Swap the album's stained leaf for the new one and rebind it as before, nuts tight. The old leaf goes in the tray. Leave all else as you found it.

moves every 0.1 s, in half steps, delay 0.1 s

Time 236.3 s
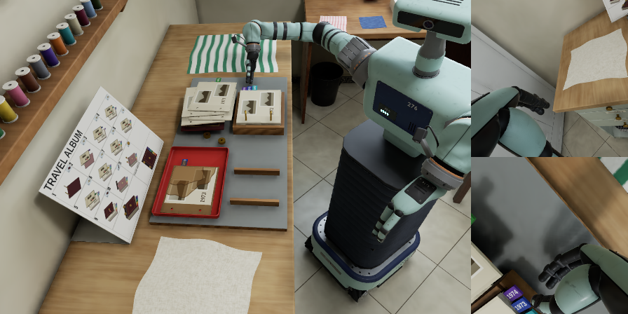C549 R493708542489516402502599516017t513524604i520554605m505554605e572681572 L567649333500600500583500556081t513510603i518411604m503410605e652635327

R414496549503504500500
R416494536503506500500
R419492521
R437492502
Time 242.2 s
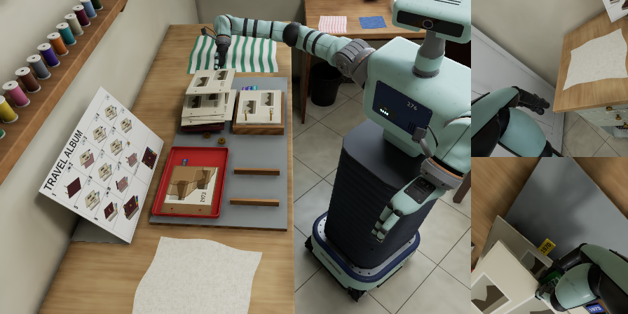C549 R467692535486499401500600499000t514534603i520544606m505543605e548675562 L567649333500600500583500556081t513510603i518411604m503410605e652635327

R557494474506500502500
R575494467509498501500e568532529
R584494464510498503500e570532525
R588496462510498503500e574532520
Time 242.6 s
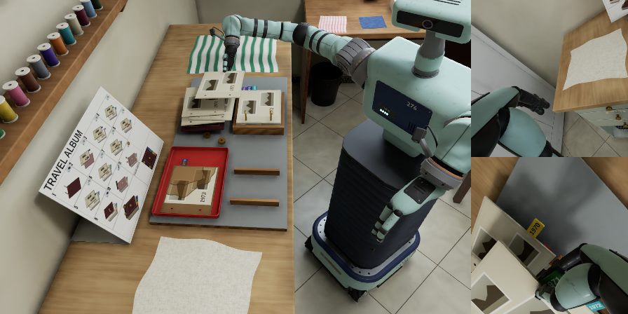C549 R480692528485505401499600505000t514534603i520544606m505543605e563682568 L567649333500600500583500556081t513510603i518411604m503410605e652635327

R589496460510498503500
R588496462509498501500
R587500471506498502500
R582502482
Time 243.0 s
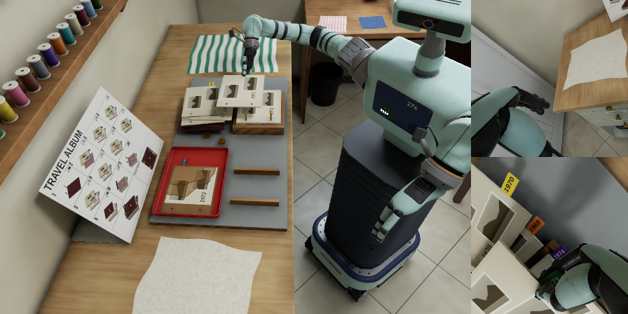C549 R499692520485513402497599513000t514534603i520544606m505543605e579687571 L567649333500600500583500556081t513510603i518411604m503410605e652635327

R561506490501498498500
R538508495
R516504499
R506500499
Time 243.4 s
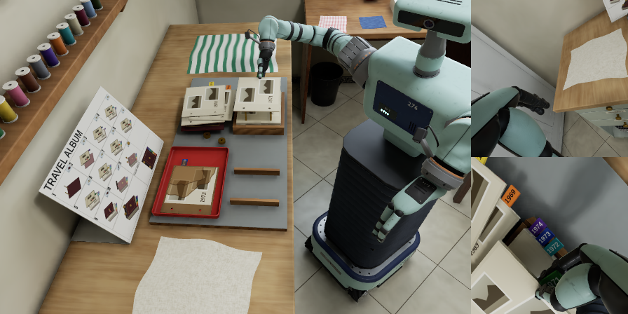C549 R510694518485514402497599515000t514534603i520544606m505543605e587689571 L567649333500600500583500556081t513510603i518411604m503410605e652635327

hold
R502498501499498502500
hold
R503496500
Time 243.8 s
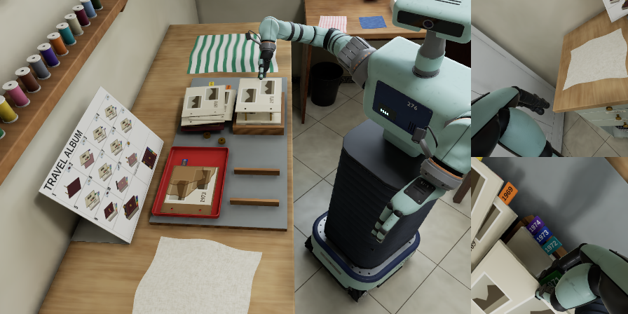C549 R510694518486514402497599514000t514534603i520544606m505543605e587689571 L567649333500600500583500556081t513510603i518411604m503410605e652635327

hold
R503502500
R502508501
R502512501
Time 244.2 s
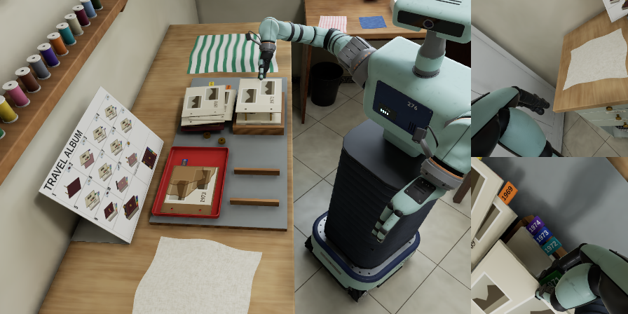C549 R510695518486514402496599514000t514534603i520544606m505543605e587690571 L567649333500600500583500556081t513510603i518411604m503410605e652635327

R503514500
R503520500
R503524500501500498500
R503516500503500500500
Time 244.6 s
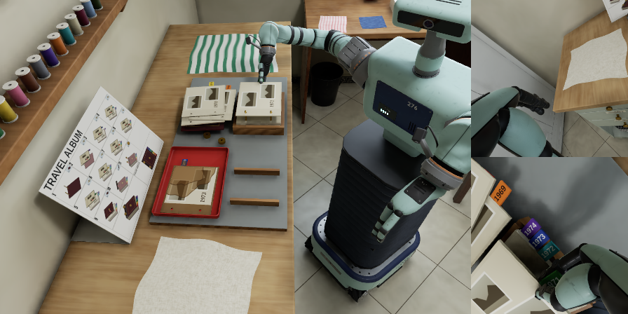C549 R510700518486514402497599514000t514534603i520544606m505543605e588691571 L567649333500600500583500556081t513510603i518411604m503410605e652635327

R503502500507500500500
R503498500507500500500
R503498500506500499500
R503496500506500499500
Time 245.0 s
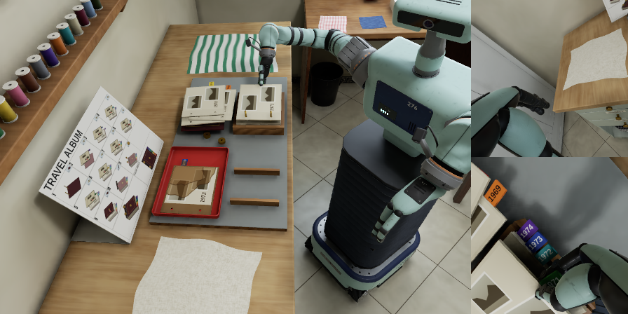C549 R510702518486519403497598519000t514534603i520544606m505543605e588690571 L567649333500600500583500556081t513510603i518411604m503410605e652635327

R503496500506500499500
R503498500506500499500
R503498500506500499500
hold
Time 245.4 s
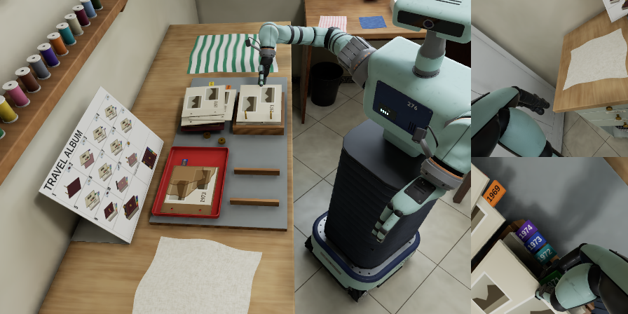C549 R510702518486523404498597524000t514534603i520544606m505543605e587688572 L567649333500600500583500556081t513510603i518411604m503410605e652635327

hold
Rt505538474i493477487m498481487
R503496500502500501500t501515494i498492497m499493496
Rt500499500i500501500m500501500
Ri500501500
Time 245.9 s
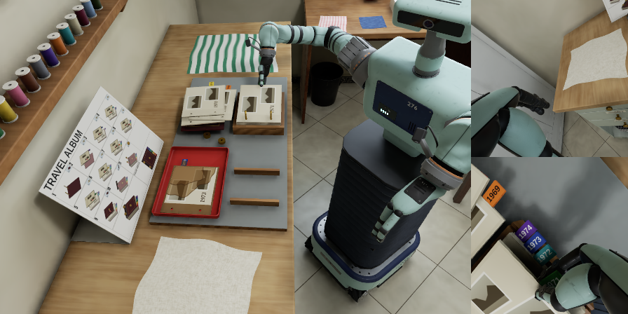C549 R510702518486525404498597525000t513532604i521545606m505544605e587688572 L567649333500600500583500556081t513510603i518411604m503410605e652635327

R500496500500500497500t500499500i500502500m500502500
R502492501499498494500t500499499i500502499
R502492504497496493500t500496499i500506499m500506499e487494501
R503492507497496493500t500492500i500509499m500509499e490498500
